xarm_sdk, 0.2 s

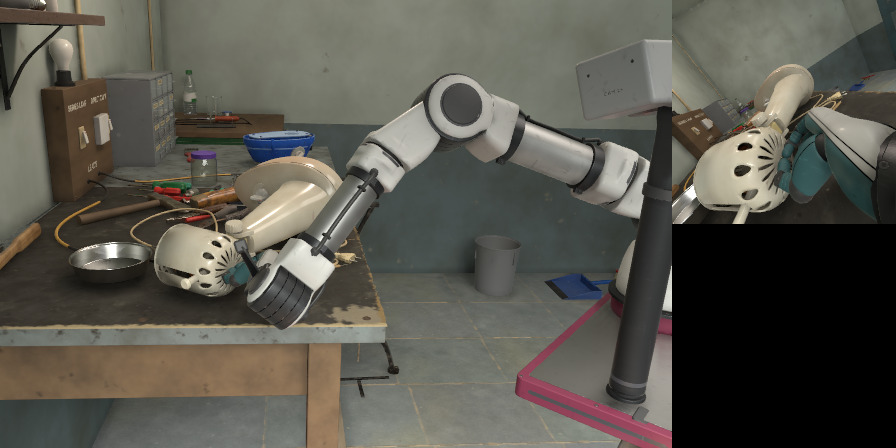R 860 358 52, 93 9 -37, 14 -98 11, 0, tips 18 38 107, 19 56 108, 7 45 63, -10 43 56. Camera 87 989 457, 62 -73 -30, -76 -65 3
arm.set_servo_cartesian([859.7, 357.6, 51.9, 163.6, -67.6, 23.4])
arm.set_gripper_position(0)
arm.move_thumb(17.9, 38.0, 106.7)
arm.move_index(18.8, 55.6, 108.0)
arm.move_middle(6.6, 44.8, 63.1)
arm.move_ring(-9.9, 43.3, 56.4)

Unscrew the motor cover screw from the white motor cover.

arm.set_servo_cartesian([860.0, 357.4, 51.4, 163.9, -67.5, 23.1])
arm.set_gripper_position(18)
arm.move_thumb(17.9, 34.0, 106.7)
arm.move_index(17.8, 59.6, 108.0)
arm.move_middle(6.5, 44.7, 63.3)
arm.move_ring(-9.9, 42.9, 56.7)
